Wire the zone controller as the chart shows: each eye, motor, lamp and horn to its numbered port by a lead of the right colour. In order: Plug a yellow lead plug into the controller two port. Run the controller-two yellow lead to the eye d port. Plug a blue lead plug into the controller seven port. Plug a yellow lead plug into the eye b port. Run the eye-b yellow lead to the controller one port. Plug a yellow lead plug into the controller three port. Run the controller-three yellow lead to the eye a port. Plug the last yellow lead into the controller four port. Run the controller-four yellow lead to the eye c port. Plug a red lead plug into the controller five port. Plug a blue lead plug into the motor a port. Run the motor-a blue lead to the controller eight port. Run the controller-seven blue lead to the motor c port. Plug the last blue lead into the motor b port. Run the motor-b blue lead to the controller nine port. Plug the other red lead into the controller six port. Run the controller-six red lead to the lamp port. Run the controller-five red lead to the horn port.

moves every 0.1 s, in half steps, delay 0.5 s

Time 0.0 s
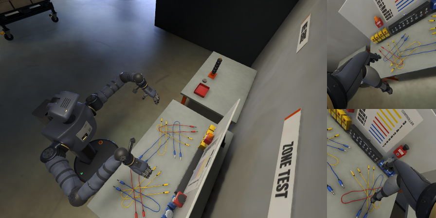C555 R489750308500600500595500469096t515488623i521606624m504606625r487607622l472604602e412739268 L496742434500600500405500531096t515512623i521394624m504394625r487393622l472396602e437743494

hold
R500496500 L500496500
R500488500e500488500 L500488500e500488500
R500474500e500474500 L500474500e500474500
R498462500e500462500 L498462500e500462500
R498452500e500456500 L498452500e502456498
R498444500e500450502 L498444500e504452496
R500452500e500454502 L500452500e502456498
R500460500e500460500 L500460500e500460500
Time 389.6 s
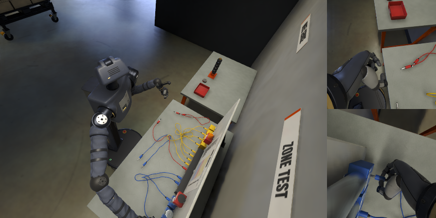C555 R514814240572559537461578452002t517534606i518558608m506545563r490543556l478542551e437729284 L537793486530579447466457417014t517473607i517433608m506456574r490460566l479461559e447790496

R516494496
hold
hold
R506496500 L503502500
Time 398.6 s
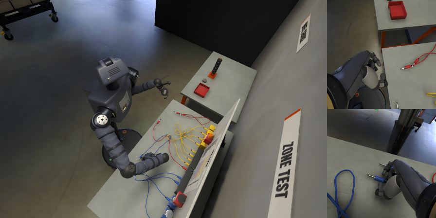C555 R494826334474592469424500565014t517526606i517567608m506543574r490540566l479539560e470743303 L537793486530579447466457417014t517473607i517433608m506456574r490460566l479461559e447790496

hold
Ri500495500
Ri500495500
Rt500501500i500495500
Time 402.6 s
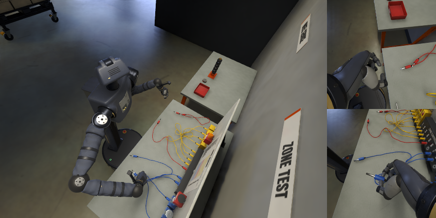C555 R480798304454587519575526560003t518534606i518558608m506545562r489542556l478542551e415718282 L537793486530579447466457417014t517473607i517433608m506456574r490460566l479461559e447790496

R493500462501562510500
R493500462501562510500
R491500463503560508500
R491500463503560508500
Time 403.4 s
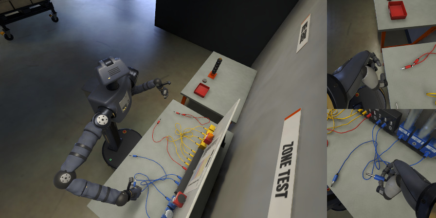C555 R477798289476582552589540478003t518534606i518558608m506545562r489542556l478542551e400712284 L537793486530579447466457417014t517473607i517433608m506456574r490460566l479461559e447790496

R524514476507562507500
R538518479507562504500
R548522483507564504500
R552524484507564504500
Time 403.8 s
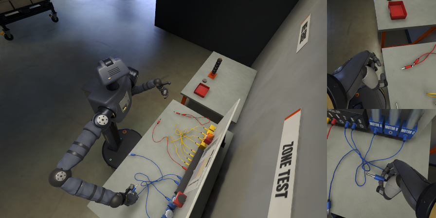C555 R477798281498579561568546443003t518534606i518558608m506545562r489542556l478542551e395709286 L537793486530579447466457417014t517473607i517433608m506456574r490460566l479461559e447790496

R555524484508562503500
R555524484510564501500
R555524484510564501500
R555524484508564500500e554526491
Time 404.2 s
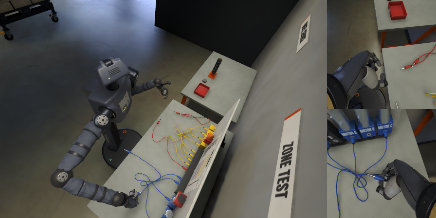C555 R484801276523576561535552422003t518534606i518558608m506545562r489542556l478542551e396710285 L537793486530579447466457417014t517473607i517433608m506456574r490460566l479461559e447791496

R555526484507562499500e561522493
R555524484507558499500e564526496
R555524482507550499500
R549526479506540497500
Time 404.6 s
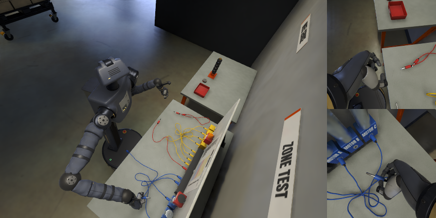C555 R496806272547573549496557418003t518534606i518558608m506545562r489542556l478542551e405716283 L537793486530579447466457417014t517473607i517433608m506456574r490460566l479461559e447791496

R542522480503526497500
R533516482501514499500
R523508486500506500500t501511495i502488494r500501500
R514504492
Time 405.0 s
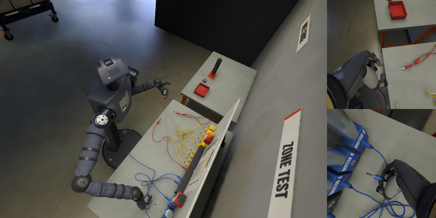C555 R509811268565570529463562431003t518534606i518558608m506545562r489542556l478542551e417721282 L537793486530579447466457417014t517473607i517433608m506456574r490460566l479461559e447790496

hold
hold
hold
hold
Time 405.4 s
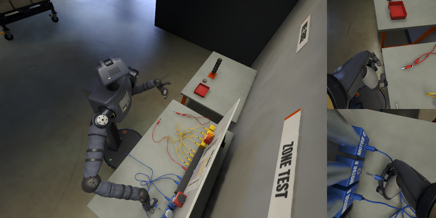C555 R518816263570569519453564439003t518534606i518558608m506545562r489542556l478542551e427726282 L537793486530579447466457417014t517473607i517433608m506456574r490460566l479461559e447790496

hold
hold
R503498494501494501500
R506496492504490504500
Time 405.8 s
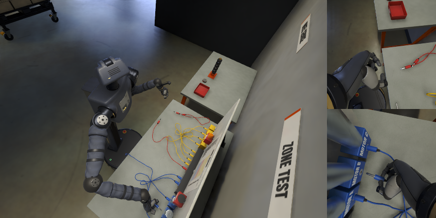C555 R519816262570569519453564439003t518534606i518558608m506545562r490543556l478542551e429727282 L537793486530579447466457417014t517473607i517433608m506456574r490460566l479461559e447790496

R508492489506486506500
R511492486504484507500
R511494486503488506500
R510498490503494503500
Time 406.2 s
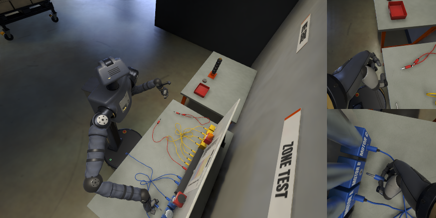C555 R519816262570569519453564439003t518533606i518558608m506545562r490543556l478542551e429727282 L537793486530579447466457417014t517473607i517433608m506456574r490460566l479461559e447790496

R508500494
R506500497
R503500497
hold
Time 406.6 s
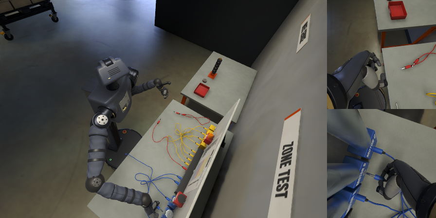C555 R521815260564571529457564437003t518534606i518558608m506545562r490543556l478542551e431728283 L537793486530579447466457417014t517473607i517433608m506456574r490460566l479461559e447790496

hold
hold
hold
hold
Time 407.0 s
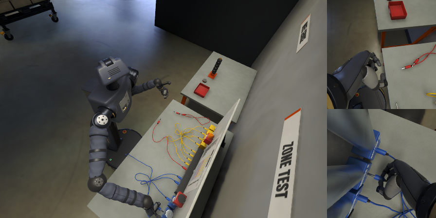C555 R522815259563571530457565437003t518534606i518558608m506545562r490543556l478542551e434728283 L537793486530579447466457417014t517473607i517433608m506456574r490460566l479461559e447790496

hold
R501498499497502497500t501514493i503485492
R506498497496506496500t502518490i504482489
R511498494497506497500i504482488
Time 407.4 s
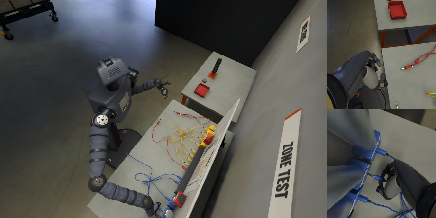C555 R522815259563571530457565437003t518534606i518558608m506545562r490543556l478542551e434728283 L537793486530579447466457417014t517473607i517433608m506456574r490460566l479461559e447790496

R517498492499504499500t502519489i504481488
R520496489
R524496487
R525496489 L500500500
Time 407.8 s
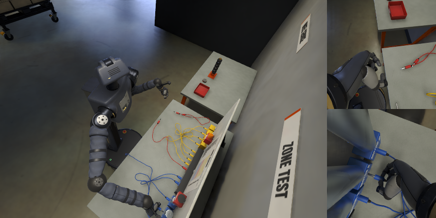C555 R522815258564571529458564436003t518533606i518558608m506545562r490543556l478542551e434728283 L537793486530579447466457417014t517473607i517433608m506456574r490460566l479461559e447790496

R528494489500500497500
R530494487
R528496489
L504502499
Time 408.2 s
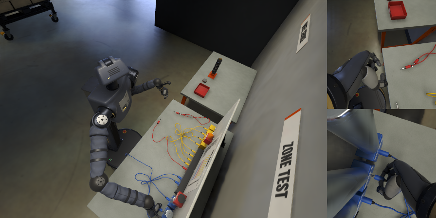C555 R525814257565571526456564437003t517534606i518558609m506545562r490543556l478542551e436729284 L537793486530579447466457417014t517473607i517433608m506456574r490460566l479461559e447790496

hold
hold
hold
R506496500
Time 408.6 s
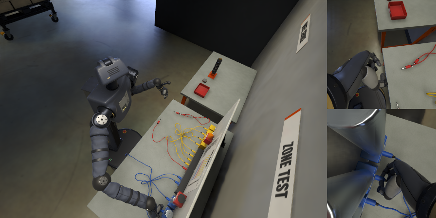C555 R528815255566571526456564437002t516534606i518558609m506545562r490543556l478542551e439731285 L536793486530579447466457417014t517473607i517433608m506456574r490460566l479461559e447790496

R497498503
R496498504
R497498503
L500500500
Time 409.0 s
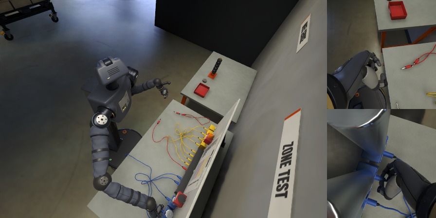C555 R528815255566571526456564437002t515534606i518558609m506545562r490543556l478542551e440731285 L536793486531579447466457417014t517473607i517433608m506456574r490460566l479461559e447790496

R499498501
hold
hold
Rt502514492i503485491
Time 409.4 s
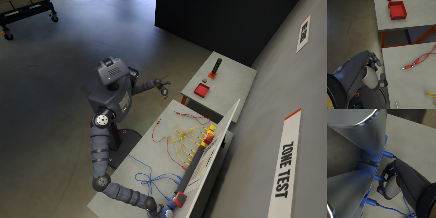C555 R528815255566570526457564437003t517534606i518558609m506545562r490543556l478542551e438730284 L537793486530579447466457416014t517473607i517433608m506456574r490460566l479461559e447790496

Rt500505498i501494498
Rt500499500i500501500
Rt500498500i500502500
Rt500497499i500503499
Rt500495501i500504499
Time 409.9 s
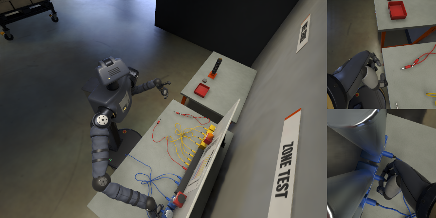C555 R528815255566570527457565437003t517534607i518558609m506545562r490543556l478542551e438730284 L537793486530579447466457416014t517473607i517433608m506456574r490460566l479461559e447790496

R500500500t499491501i499510499m500499505r500498503l500498504
Rt500495500i499508499m500498507r500499503l500499503
Rt500498499i499504499m500499508r500498507l501498506
Rm500500506r500500504l501500503
R501500501m500500505r500500503l500500503 L500500503
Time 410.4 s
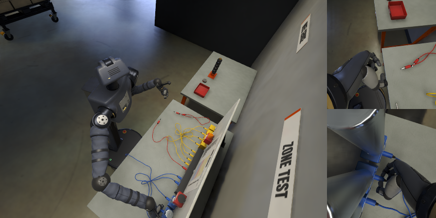C555 R527814255566570527457565437006t517531607i518560609m506545562r490543556l478542551e438730284 L537793486530579447466457417014t517473607i517433608m506456574r490460566l479461559e447790496

Rr500500502l500500502
Rr500500502 L499500501
R499498499r500500502
R499496499r500500502l501500501
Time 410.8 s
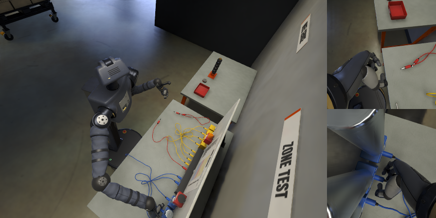C555 R527814255566570527457564437017t517524607i517569608m506543569r490541560l478540554e438730284 L537793486530579447466457417014t517473607i517433608m506456574r490460566l479461559e447790496

R493490496 L501500499
R486484494r500499501
R475474492500498500500l500499501
R466466494499494501500
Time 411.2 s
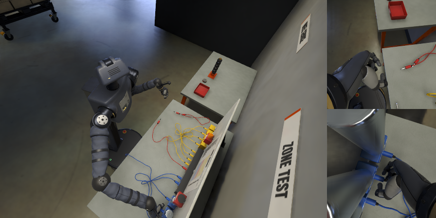C555 R528815255566570527457564437016t517525606i517569607m506543574r490541564l478540558e438730284 L537793486530579447466457417014t517473607i517433608m506456574r490460566l479461559e447790496

R459462504497484503500
R459464518496472504500
R460468534492458506500
R463472548490446507500
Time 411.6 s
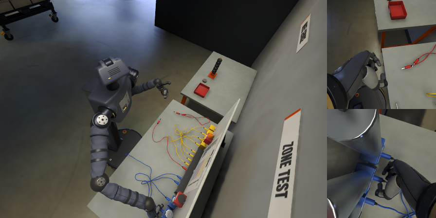C555 R525812254566570527457564437016t517525606i517569607m506543574r490541566l479540559e436729284 L537793486530579447466457417014t517473607i517433608m506456574r490460566l479461559e447790496

R463476557489440506500
R465476561489438506500
R465478561486438506500
R466480559486438503500
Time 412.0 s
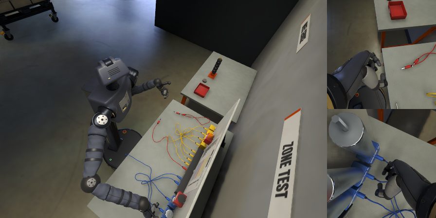C555 R517805257560573534466561429016t517525606i517569607m506543574r490540566l478539560e427724282 L537793486530579447466457417014t517473607i517433608m506456574r490460566l479461559e447790496

R465486561487436501500
R465490561486436500500
R466494559486438497500
R466496559487438496500
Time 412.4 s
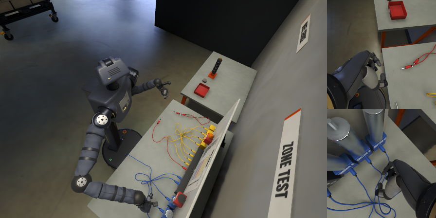C555 R508799269538579549498553415016t517525606i517569607m506543574r490540566l478539560e417720281 L537793486530579447466457417014t517473607i517433608m506456574r490460566l479461559e447790496

R466498559489438494500
R466500559489438494500
R466500559490438493500
R466500559489438492500
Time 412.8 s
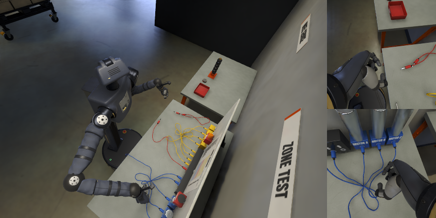C555 R500797282513585551537544418016t517525606i517569607m506543574r490540566l478539560e409716282 L537793486530579447466457417014t517473607i517433608m506456574r490460566l479461559e447790496

R466500559490438490500
R468500561492436489500
R468502561494436489500
R468506561496438487500
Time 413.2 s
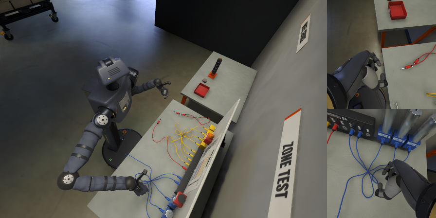C555 R492797295494589545572535440016t517525606i517569607m506543574r490540566l478539560e403714283 L537793486530579447466457417014t517473607i517433608m506456574r490460566l479461559e447790496

R466514559497438486500e490502504 Le500498500
R466520559497436486500
R468528561500436486500
R466538562501438487500
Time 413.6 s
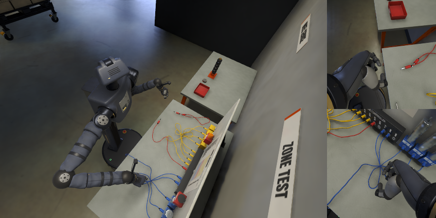C555 R484797307483593532594525477016t517525606i517569607m506543574r490540566l478539560e399711285 L537793486530579447466457417014t517473607i517433608m506456574r490460566l479461559e447790496

R468540561501438487500 L500500500
R468540561503438486500
R468540558504440487500
R472540551506446489500
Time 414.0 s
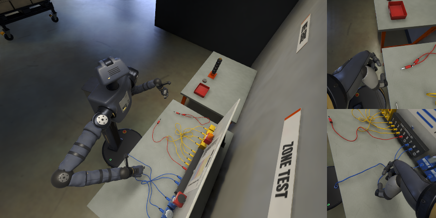C555 R477800320480596521596515521016t517525606i517569607m506543574r490540566l478539560e397711285 L537793486530579447466457417014t517473607i517433608m506456574r490460566l479461559e447790496

R477536540506458492500
R484530527503470494500
R492520514500484497500
R497512506500494500500
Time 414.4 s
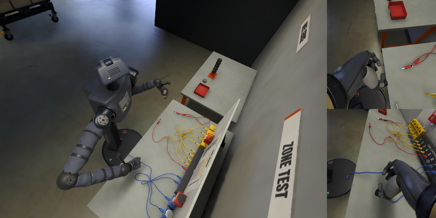C555 R470809333482597514578506562016t517525606i517569607m506543574r490540566l478539560e402714284 L537793486530579447466457417014t517473607i517433608m506456574r490460566l479461559e447790496

R499506501
hold
R500500500
hold
